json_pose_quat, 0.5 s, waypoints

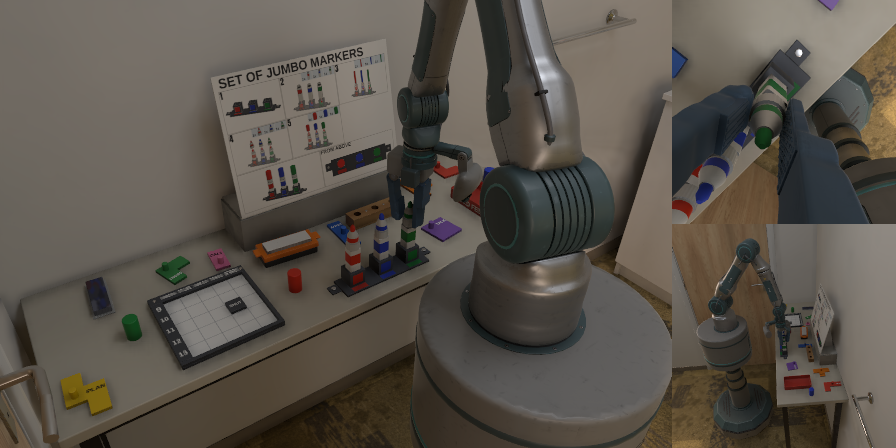R 373 -183 110, 0 0 -100, -98 -22 0, 26. Base. Camera -233 610 784, 60 -56 -57, -70 -72 -2
{"arm": {"position": [0.373, -0.183, 0.110], "rotation": [0.001, 0.781, -0.624, -0.002], "gripper": 0.026}, "base": [0.000, 0.000, 0.000]}

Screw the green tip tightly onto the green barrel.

{"arm": {"position": [0.378, -0.170, 0.109], "rotation": [-0.003, 0.333, -0.943, -0.004], "gripper": 0.021}, "base": [0.000, -0.001, 0.000]}
